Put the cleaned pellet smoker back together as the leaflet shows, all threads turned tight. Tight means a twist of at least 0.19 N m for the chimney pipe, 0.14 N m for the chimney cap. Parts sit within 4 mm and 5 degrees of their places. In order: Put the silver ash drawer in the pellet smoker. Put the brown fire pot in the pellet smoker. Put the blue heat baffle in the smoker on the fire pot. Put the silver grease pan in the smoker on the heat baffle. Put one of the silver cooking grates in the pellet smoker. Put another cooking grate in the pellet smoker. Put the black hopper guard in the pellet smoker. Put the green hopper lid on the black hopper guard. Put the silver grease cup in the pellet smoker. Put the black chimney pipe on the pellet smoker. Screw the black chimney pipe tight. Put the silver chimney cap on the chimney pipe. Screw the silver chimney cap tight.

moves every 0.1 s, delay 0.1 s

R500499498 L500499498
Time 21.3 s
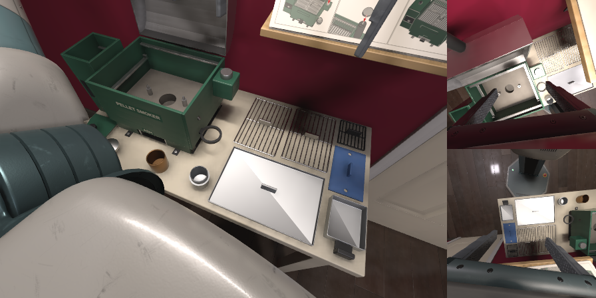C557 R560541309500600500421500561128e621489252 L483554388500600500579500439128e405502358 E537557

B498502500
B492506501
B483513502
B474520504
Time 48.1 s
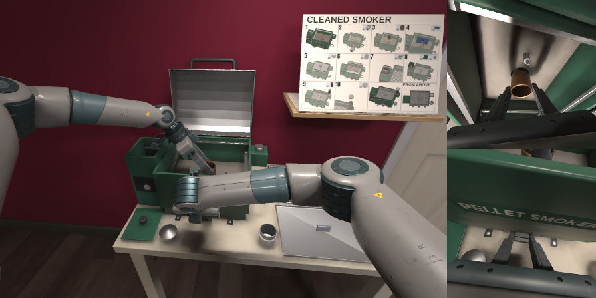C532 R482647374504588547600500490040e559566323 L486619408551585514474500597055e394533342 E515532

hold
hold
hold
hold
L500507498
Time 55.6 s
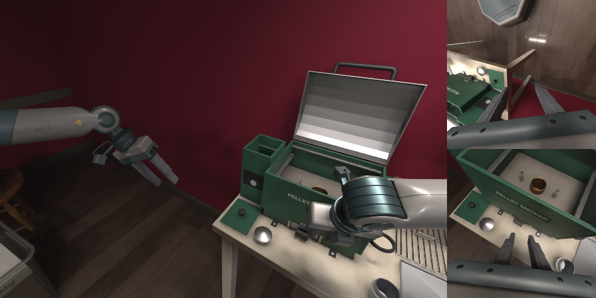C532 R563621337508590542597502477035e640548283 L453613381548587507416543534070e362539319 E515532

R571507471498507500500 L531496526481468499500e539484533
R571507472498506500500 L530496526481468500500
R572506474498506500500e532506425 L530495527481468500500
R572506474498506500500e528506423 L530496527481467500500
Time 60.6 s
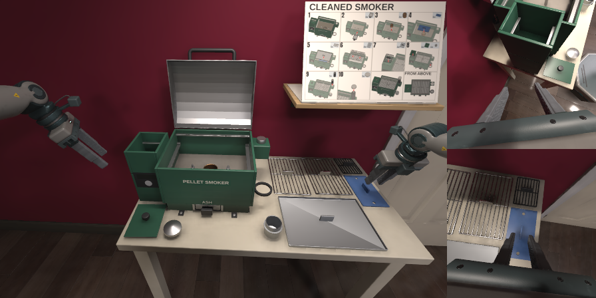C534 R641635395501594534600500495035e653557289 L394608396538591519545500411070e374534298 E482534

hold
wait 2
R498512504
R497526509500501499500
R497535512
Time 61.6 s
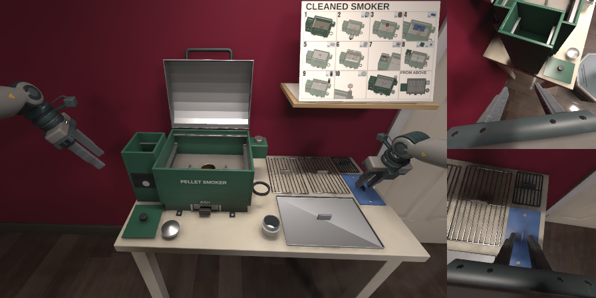C534 R640646401502594534600500495035e650558296 L393608395538591520546500411070e373534297 E482534

hold
hold
R499498499500500500466
hold
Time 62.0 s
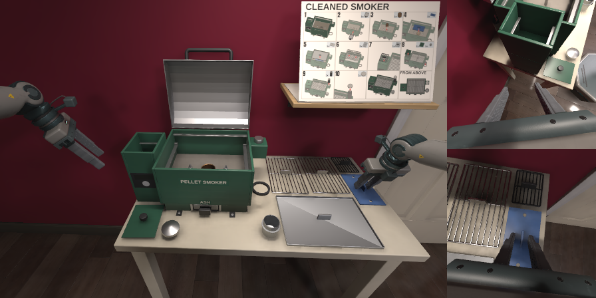C534 R640647401502594534600500495035e650559297 L393608395538591520546500411070e373534297 E482534

hold
hold
R500496499
R499485499
R496472497
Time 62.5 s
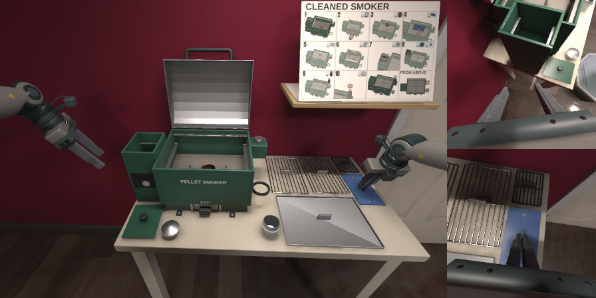C534 R639647401502594534600500495006e650559297 L393608395538591520546500411070e373534297 E482534

R481462489
R465459479
R450462472
R442466469
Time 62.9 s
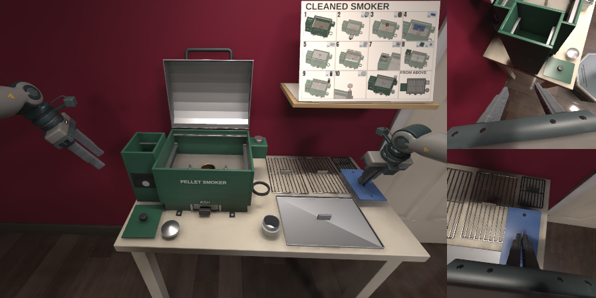C534 R635638398502594534600500495006e651557294 L393608395538591520546500411070e373534297 E482534

R437469470499502501500
R435470472499505501500
R434469476498510502500
R433467480497513502500
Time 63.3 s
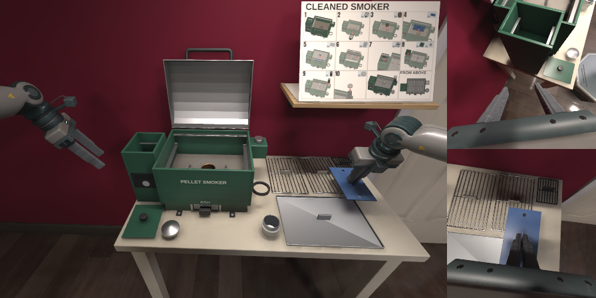C534 R614627389503594534600500492006e653556291 L393608395538591520546500411070e373534297 E482534

R433464485497516502500e481492539 Le503503504
R433463489496518502500
R434461494497520502500
R435460498496521502500
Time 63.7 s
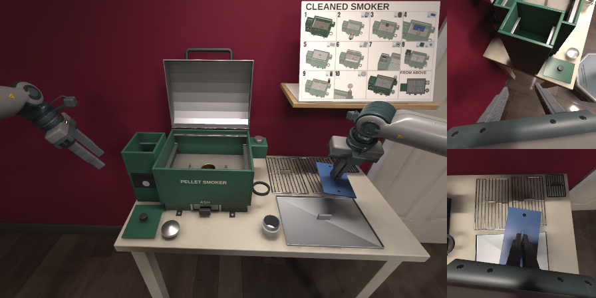C534 R593617385506595530597501475006e648555300 L393608395538591520546500411070e373534297 E482534

R435460502497522501500
R435461504497522501500
R434463506498523500500e446477558
R434464507498523500500
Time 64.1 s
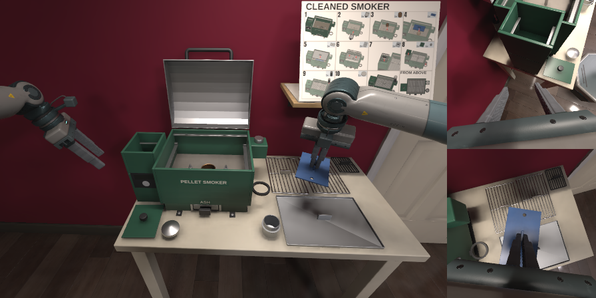C534 R573605386511597524588502452006e636550318 L393608395537591520546500411070e374534297 E482534

R433466508498523500500
R432467509499523500500
R431471509499523500500e429472544
R430473509500524499500e426466538
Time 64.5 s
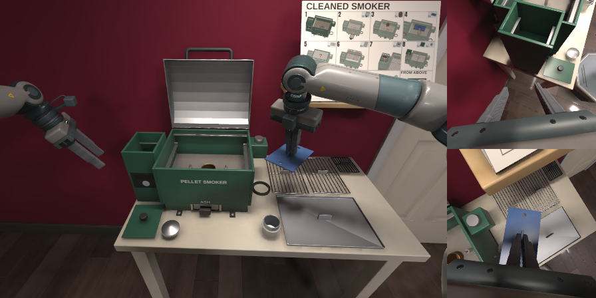C534 R552595389516597518573500431006e618542335 L393607395537591520546500411070e374534297 E482534

R429477509500524499500e422459532
R428479510501524498500e418458526
R429484511501525498500e415461521
R430488511501525497500e412473518
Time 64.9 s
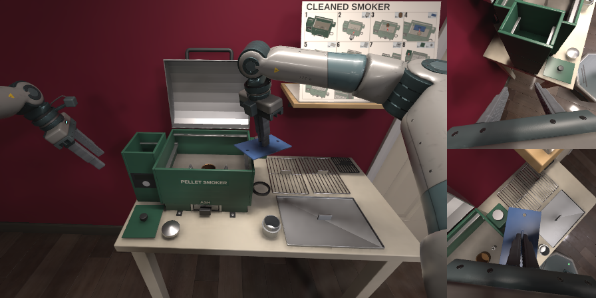C534 R530588392522597512552498415006e595531346 L393608395538591520546500411070e374534297 E482534

R432496511502525497500e411480514
R434503512502525497500e410488510
R437514512503525497500e412500508
R441523512503525496500e414514506
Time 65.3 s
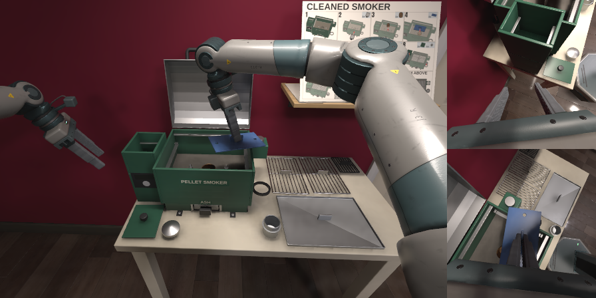C534 R508588397528596505526497403006e568522351 L393608395538591520546500411070e374534297 E482534

R447537512503523496500e420528505
R455548512503520496500e427536503
R466552511503514497500e442539502
R476550509502508499500
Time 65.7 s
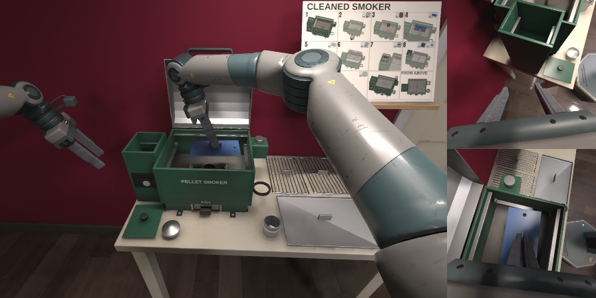C534 R492599401533594499501499400006e542528353 L393608395538591520546500411070e374534296 E482534

R485540507
R492530504
R496517502
R499508500500500500500
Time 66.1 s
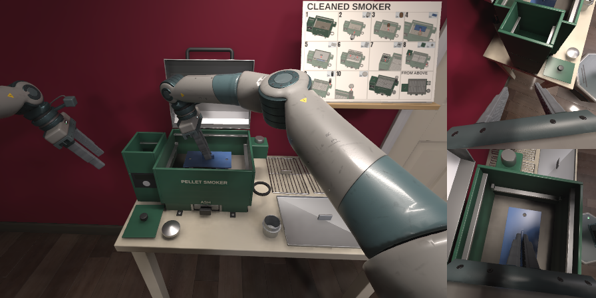C534 R486612404534594499496500400006e532537354 L393608395538591520546500411070e374533296 E482534

hold
hold
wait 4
R503498498
hold
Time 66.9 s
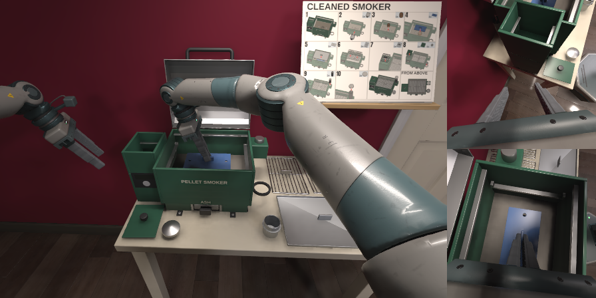C534 R486614404534594499496500400006e531539354 L393608395538591520546500411070e374534296 E482534

hold
hold
hold
R501503499500501500500
R502508500
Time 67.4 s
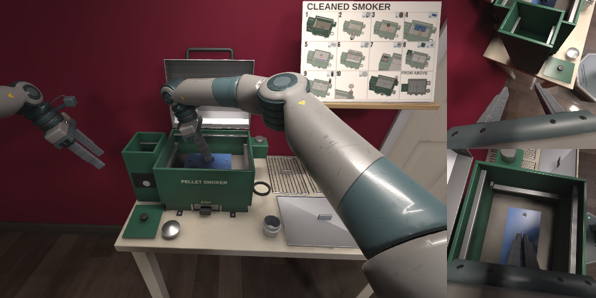C534 R486614404534594499496500400006e532539354 L393608395538591520546500411070e374534296 E482534

R501512499500501499500
R501512499
R501513499
R501512499
